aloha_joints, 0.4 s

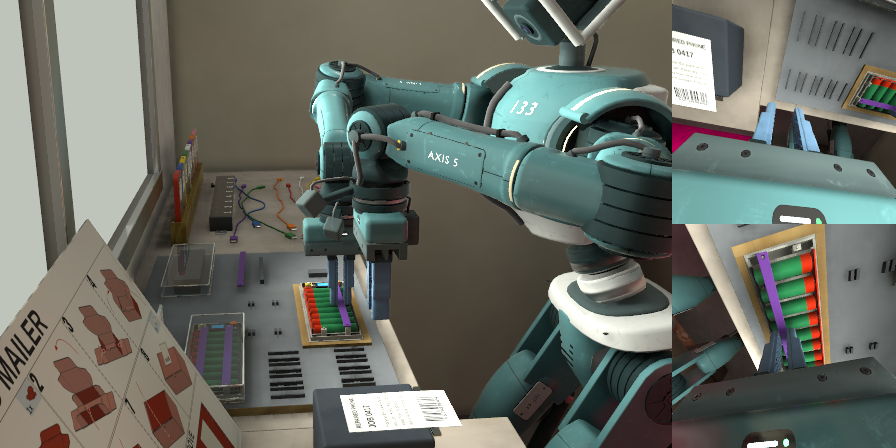R joints 99 8 -106 98 -83 75 -2, 386 38 47, 0 0 -100, 100 -1 0, 9. L joints 100 70 -90 122 97 -96 52, 370 292 133, 0 0 -100, 0 -100 0, 24. Torso joints 361. Base. Camera 517 1170 485, -10 -96 -27, -99 11 0
[1.738, 1.228, -1.570, 2.131, 1.701, -1.677, 0.911, 0.22, 1.735, 0.131, -1.841, 1.709, -1.441, 1.307, -0.027, 0.09, 0.361, 0.000, 0.000, 0.000]

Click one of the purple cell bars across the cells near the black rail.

[1.736, 1.225, -1.571, 2.124, 1.700, -1.676, 0.906, 0.22, 1.705, 0.123, -1.864, 1.696, -1.468, 1.284, -0.026, 0.00, 0.361, 0.000, 0.000, 0.000]
